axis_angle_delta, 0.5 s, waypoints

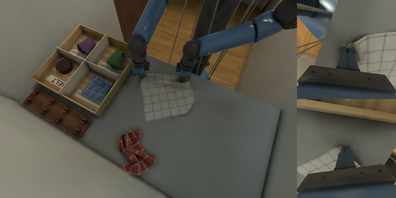R 336 -198 38, 0 0 -100, -94 -34 0, 2. L 235 -2 14, 3 1 -100, 94 35 3, 5. Base. Camera 664 68 731, -30 -22 -93, -50 86 -4

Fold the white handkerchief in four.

right position: 0.0 0.2 0.8; gripper: 0.0
left position: 0.2 0.2 2.0; rotation: -0.31 0.95 -0.01 1.3; gripper: 0.0
base: 0.0 0.0 0.0
